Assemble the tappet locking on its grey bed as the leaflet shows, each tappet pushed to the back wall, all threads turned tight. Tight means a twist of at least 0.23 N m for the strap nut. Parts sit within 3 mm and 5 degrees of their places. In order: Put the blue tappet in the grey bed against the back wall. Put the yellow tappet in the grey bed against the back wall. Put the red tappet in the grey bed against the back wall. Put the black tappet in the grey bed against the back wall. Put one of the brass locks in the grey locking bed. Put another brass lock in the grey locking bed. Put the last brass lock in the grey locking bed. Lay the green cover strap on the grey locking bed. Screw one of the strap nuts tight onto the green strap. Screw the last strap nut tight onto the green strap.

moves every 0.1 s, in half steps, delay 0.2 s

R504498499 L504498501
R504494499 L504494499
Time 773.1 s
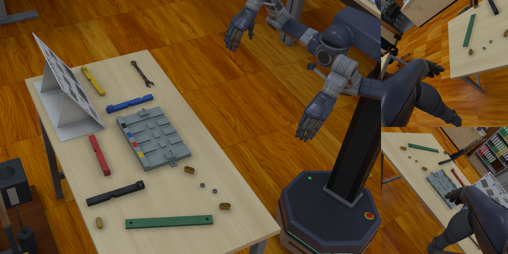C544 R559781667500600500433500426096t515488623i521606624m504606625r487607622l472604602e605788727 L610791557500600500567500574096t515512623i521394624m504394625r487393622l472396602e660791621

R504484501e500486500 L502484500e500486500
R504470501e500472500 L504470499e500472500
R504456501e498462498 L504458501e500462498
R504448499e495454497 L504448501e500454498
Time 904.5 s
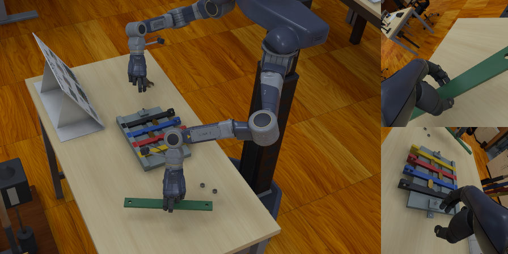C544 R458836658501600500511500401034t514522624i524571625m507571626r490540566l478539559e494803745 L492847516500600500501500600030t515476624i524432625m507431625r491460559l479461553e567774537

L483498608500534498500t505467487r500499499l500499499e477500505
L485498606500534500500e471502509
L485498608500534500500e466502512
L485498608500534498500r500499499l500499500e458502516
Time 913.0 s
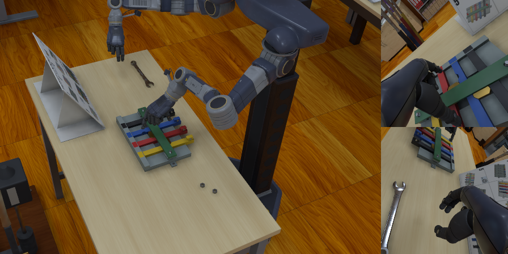C544 R429836711500600500511500401034t514522624i524571625m507571626r490540566l478539559e496793755 L476845611500600500588501547072t515512623i515395624m506457575r490460566l479461559e534776555

L536500461502490500500t500487501i500515496e529492473
L548500448500488500500t500489498i500512486e543494464
L556500438500486500500t500491493i501512485e556496459
L560500431500484500500t500489487i501511489e565494459
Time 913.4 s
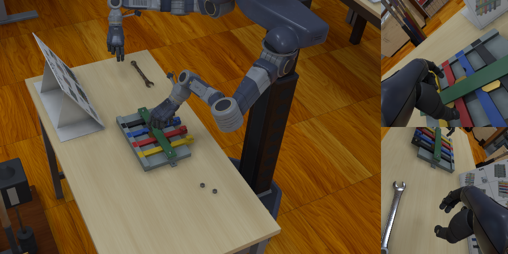C544 R429836711500600500511500401034t514522624i524571625m507571626r490540566l478539559e496793755 L481845605500600500585500552050t515500625i515413621m506457574r490460566l479461559e538775551

L564502428500482498500t501490484i502510495e569492460
L564500428500482500500t501489488i501506499e574488463
Re497494503 L564500428500482500500t501489494i501505500e581486467
L563500426500482500500t500493499i500501500e582484473
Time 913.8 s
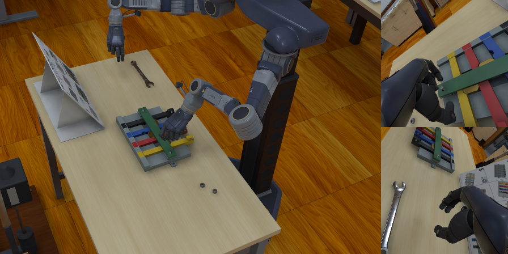C544 R429836711500600500511500401034t514522624i524571625m507571626r490540566l478539559e496793755 L495845589500600500578500563028t516486610i517428608m506457574r490460566l479461559e553774542

L566502428500482498500t500497499i501506498m500500499r500500499l500500499e586478474
L566502428500482498500t500502500i500501500m500499500r499500500l501500500e584476483
L564500428500482500500t500499500m500499500r499500500e588472488
L564500428500482500500t500496499i500503499m500500499r500500499e589470494
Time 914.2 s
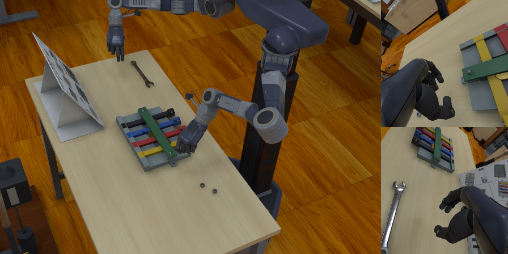C544 R429836711500600500511500401034t514522624i524571625m507571626r490540566l478539559e496792755 L509845573500600500569500573017t517477606i518433607m506457574r490460566l478461559e572770535

L564502428500482500500t501489497i502509496m500500497r500500497l500500498e586468501
L562504431500482500500t501498500i500499500m500500501r501500500l500500501e582474508
L560508431500482500500i499495502m500500502r500500501l500500501e572474512
L557514436500484500500m500500502
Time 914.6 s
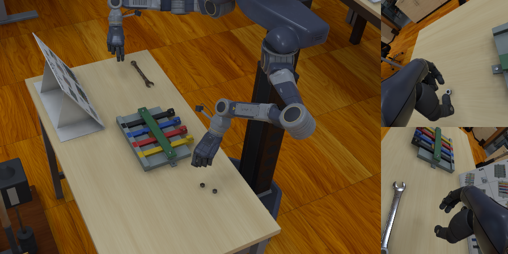C544 R429836711500600500511500401034t514522624i524571625m507571626r490540566l478539559e496792755 L523846557500600500558500582009t517471605i518438605m506456572r490460564l479461558e592763534

L546520449500488500500
L534526462498490500500
L521528477
L512524489500498500500
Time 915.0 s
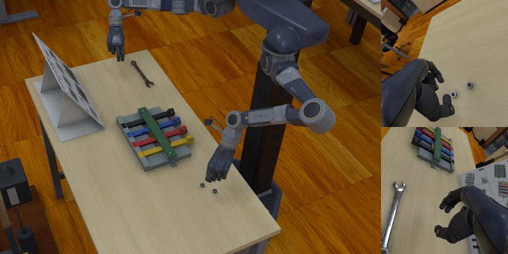C544 R429836711500600500511500401034t514522624i524571625m507571626r490540566l478539559e496792755 L533849545500600500549500587015t518474606i517431608m506456574r490460566l479461560e607759537

L505514497
Le491500496
hold
hold
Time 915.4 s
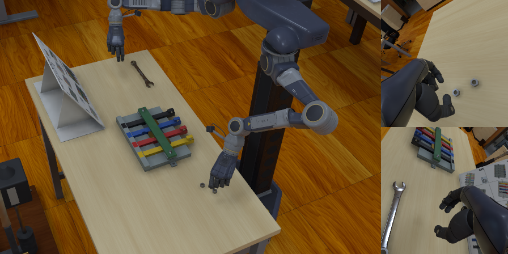C544 R429836711500600500511500401034t514522624i524571625m507571626r490540566l478539559e496792755 L536854542500600500547500588015t518474606i517431608m506456574r490460566l479461560e610763538

L500514500500498500500
L500530500
L502544500e488534501
L502550498e497546507
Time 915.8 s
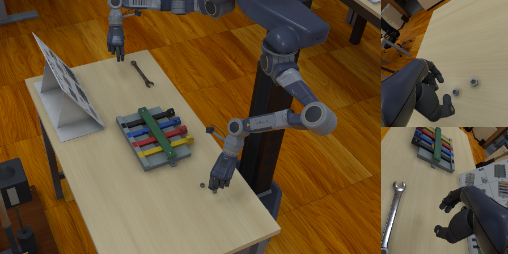C544 R429836711500600500511500401034t514522624i524571625m507571626r490540566l478539559e496792755 L535856542500600500546500589015t518474606i517431608m506456574r490460566l479461560e610763538

L500544500e509552512
L502530502e507542513
L504514501e506520507
Le498506502
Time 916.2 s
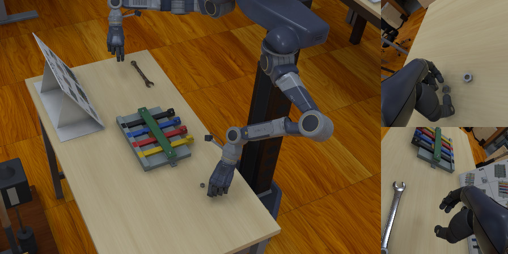C544 R429836711500600500511500401034t514522624i524571625m507571626r490540566l478539559e496792755 L535866542500600500546500589015t518474606i517431608m506456574r490460566l479461560e610773539

hold
hold
Lt500496500i501504500
Lt500495500i501505500
Li501505500
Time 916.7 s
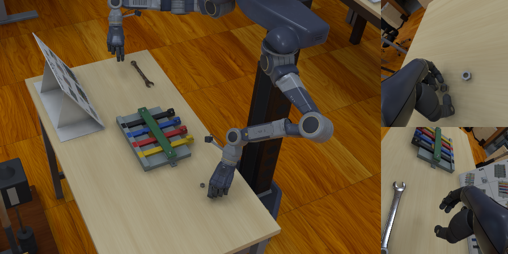C544 R429836711500600500511500401034t514522624i524571625m507571626r490540566l478539559e496792755 L535867542500600500546500589015t518474606i517431608m506456574r490460566l479461560e611775540

Li500505500
Lt500499500i500505500
Lt500499500i500505500
Lt500497500i500503500
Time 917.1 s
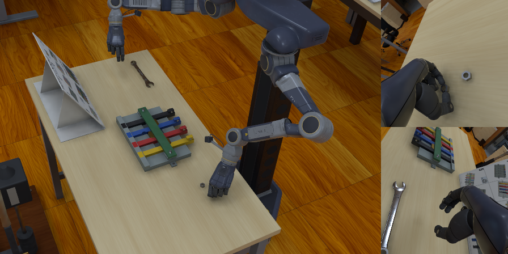C544 R429836711500600500511500401034t514522624i524571625m507571626r490540566l478539559e496792755 L535867542500600500546500589007t518469606i518438608m506456574r490460566l479461560e611775540

Lt500500499i500501499
L502500500t501497498i501503498m500500497r500499498l500499498
Lt501495497i501506496r500500497l501500497
L502498500i501505497m500500497r500500497l501500497
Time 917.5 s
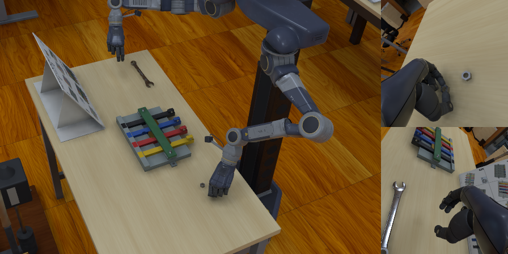C544 R429836711500600500511500401034t514522624i524571625m507571626r490540566l478539559e496792755 L535867542500600500546500589006t517469606i518440608m506456574r490460566l479461560e611775540

L502492500t500494498i501507497m500500497r500500497l501499497
L500486500m500500497r500500497l501500498
L500482502m500500497r500500497l500500498
L502480502m500500497r500500497l500500498
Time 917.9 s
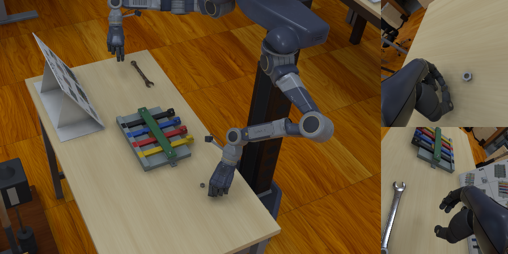C544 R429836711500600500511500401034t514522624i524571625m507571626r490540566l478539559e496792755 L535866542500600500546500589005t518468606i518440608m506456570r490460562l479460556e611775540

L502474500
L500466502m500500497r500499497l500499498
L494452512
L481442527500498500500m500500497l500499498
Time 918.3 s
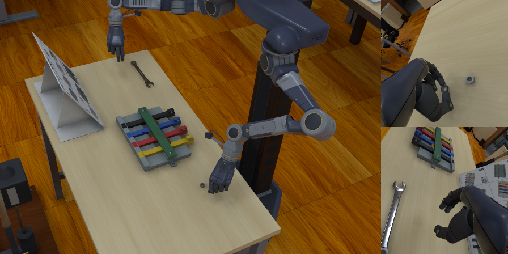C544 R429836711500600500511500401034t514522624i524571625m507571626r490540566l478539559e496792755 L535861542500600500546500589005t518468607i518440608m506456566r490460559l479460553e612772540

L464448549500496498500e451504482
L452462568500494500500m500499498r500498499l500499499e418526482
L444478578500494500500e399548488
L440490581500494500500e389562498
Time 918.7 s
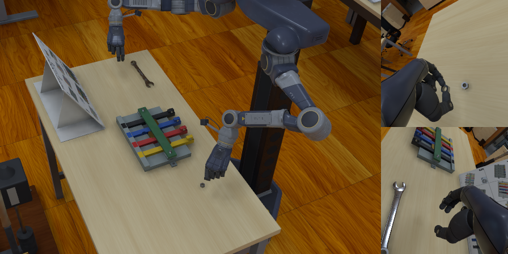C544 R429836711500600500511500401034t514522624i524571625m507571626r490540566l478539559e496792755 L529850550500600500544500590005t518468607i518440608m506456563r490459557l478459551e607769538

L440496581500492500500e383564510
L443498583500492500500e382560522
L443500583500494500500e385556536
L443500583500494500500e391550545
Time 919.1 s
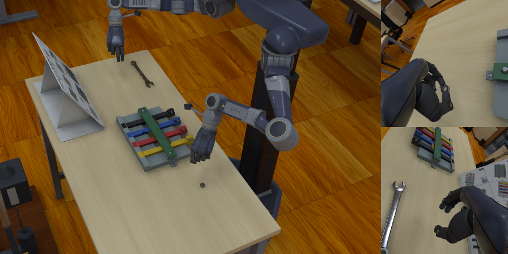C544 R429836711500600500511500401034t514522624i524571625m507571626r490540566l478539559e496792755 L516848568500600500539500592005t518468607i518440608m506455562r490457556l478458551e583781537

L442500581500494500500e395542554
L442500581500494500500e401534561
L442500581500494502500e407526568
L440500581500494502500e412518573
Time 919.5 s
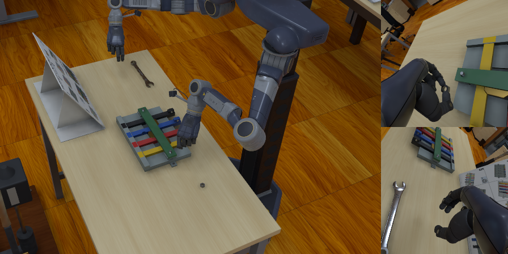C544 R429836711500600500511500401034t514522624i524571625m507571626r490540566l478539559e496792755 L502848586501600500535500594005t518468607i518440608m506455562r490457556l478458551e559792546

L442500581500494502500e419510576
L442498581500494502500e425504578
L442498581500494502500e430498581
L442498581500494502500e435492586
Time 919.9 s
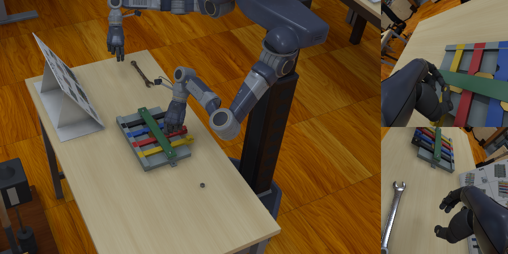C544 R429836711500600500511500401034t514522624i524571625m507571626r490540566l478539559e496792755 L489848604500600500530500596005t518468607i518440608m506455562r490457556l478458551e539797562

L442498581500494502500e442486589
L442500581502494502500e449482591
L442502579502494502500e458480594
L447504575500494502500e465478598
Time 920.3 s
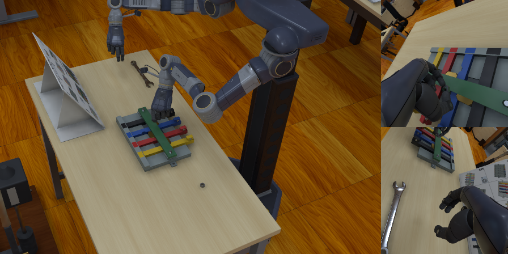C544 R429836711500600500511500401034t514522624i524571625m507571626r490540566l478539559e496792755 L475848622500600499524501597005t518468607i518440608m506455562r490457556l478458551e524795581

L455508563500496502500
L466514549500496502500
L478518532
L489518517
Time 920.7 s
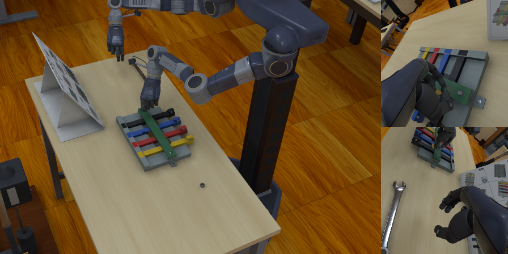C544 R429836711500600500511500401034t514522624i524571625m507571626r490540566l478539559e496792755 L463850638501600500520500598005t518468607i518440608m506455562r490457556l478458551e517791602

L497510505
hold
hold
hold
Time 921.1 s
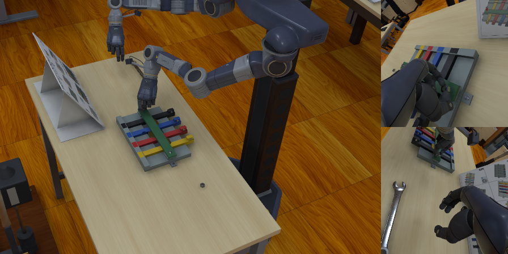C544 R429836711500600500511500401034t514522624i524571625m507571626r490540566l478539559e496792755 L461853642500600499519501598005t518468607i518440608m506455562r490457556l478458551e516790610

L503502495502500500500
L504506491
L505506493
L503504497500500502500
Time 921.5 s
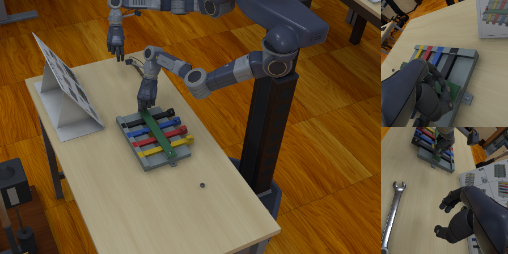C544 R429836711500600500511500401034t514522624i524571625m507571626r490540566l478539559e496792755 L461854641500600500519500598005t518468607i518440608m506455562r490457556l478458551e516791609

L502504500
L502504498500502500500t499495497
L502502498500512500500
L502502498500524500500
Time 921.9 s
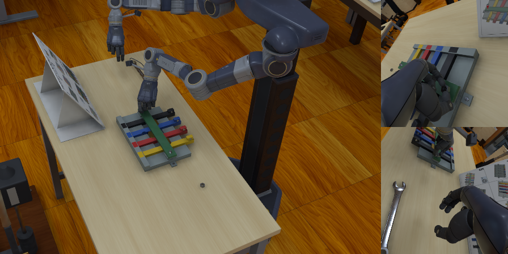C544 R429836711500600500511500401034t514522624i524571625m507571626r490540566l478539559e496792755 L461855641500600501520499598005t518468607i518440608m506455562r490457556l478458551e517791609

L501502496500530500500
L501502496500532500500
L501502496500532500500e501498469
L502502498500532500500
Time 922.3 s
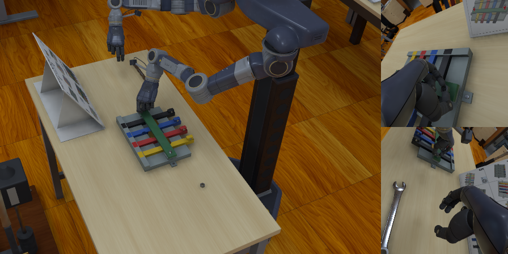C544 R429836711500600500511500401034t514522624i524571625m507571626r490540566l478539559e496792755 L461855641500600501537499593005t518468606i518440608m506455562r490457556l478458551e517792604

L501502496500532500500
L501502496500532500500
L501502496500530500500
L501502496500528500500
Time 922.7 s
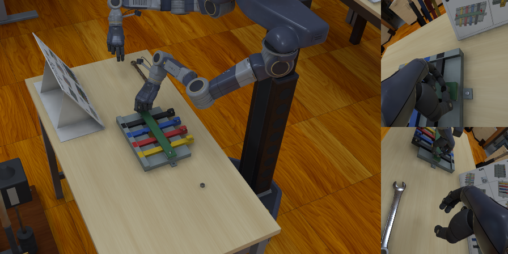C544 R429836711500600500511500401034t514522624i524571625m507571626r490540566l478539559e496792755 L460855641500600501559499581005t518468606i518440608m506455562r490457556l478458551e518792597

L502502498500518500500
hold
hold
L504504499t499496498i501506498
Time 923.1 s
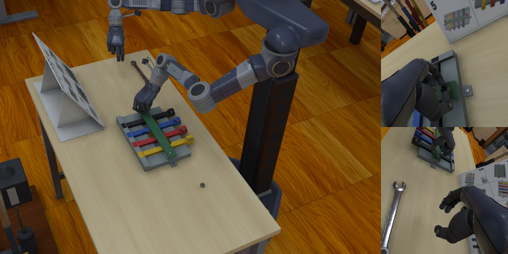C544 R429836711500600500511500401034t514522624i524571625m507571626r490540566l478539559e496792755 L460855641500600501571499570005t518468606i518440608m506455562r490457556l478458551e519793592

L502506502t500499499i501502499
L497506507t500501500i500499500
L490504510t500503501i499498500e491492516
L475500499t500504501i499497500e490488512
L470498486t500504501i499497500e495490505
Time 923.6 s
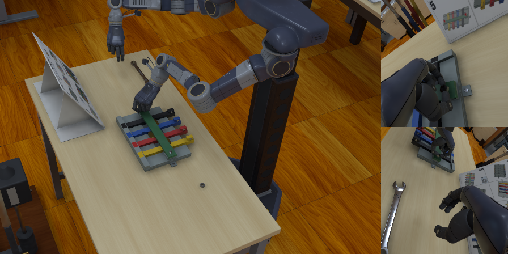C544 R429836711500600500511500401034t514522624i524571625m507571626r490540566l478539559e496792755 L460856641500600501571499570006t517468606i518439608m506455562r490457556l478458551e519793593

L498496484t500503500i500497500
L527498484t500501499
L531500473t498500498
L525500464
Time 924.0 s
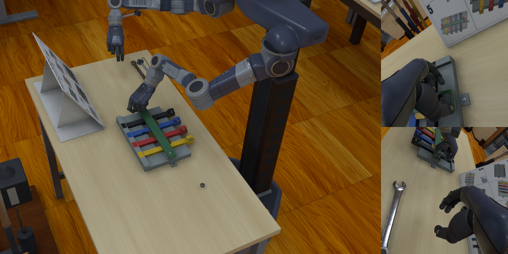C544 R429836711500600500511500401034t514522624i524571625m507571626r490540566l478539559e496792755 L456856640500600501571499570013t519473608i517436608m506455562r490457556l478458551e518791594

L535500490t495498498
L545498529t497497498e499506513
L521500538t500498500i500499500m500501504r500502502l500501501e490498529
L483498524m500502507r500502506l501502505
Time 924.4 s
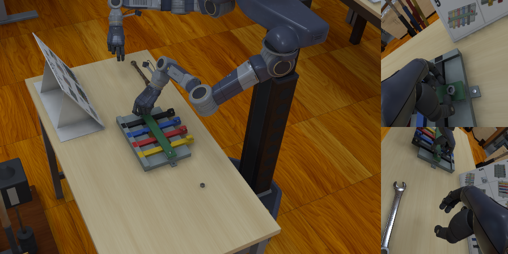C544 R429836711500600500511500401034t514522624i524571625m507571626r490540566l478539559e496792755 L462856637500600501571500570014t517474606i518435608m506455562r490457556l478458551e521793588

L478498528m500501507
L483498535i501502498m500500505
L470500503i501506497r500500502l500500502
L459500464
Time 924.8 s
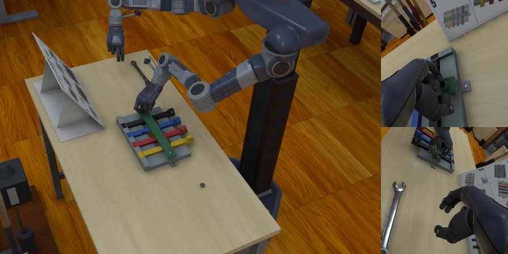C544 R429836711500600500511500401034t514522624i524571625m507571626r490540566l478539559e496792755 L462856643500600500570500571014t517472606i517429610m506457569r490459561l479460555e519793594

L487498460i500502500m500500501r500500502l500500502
L523498474i500500501m500500502r500500502e506500472
L530500471
L525500464l500500501
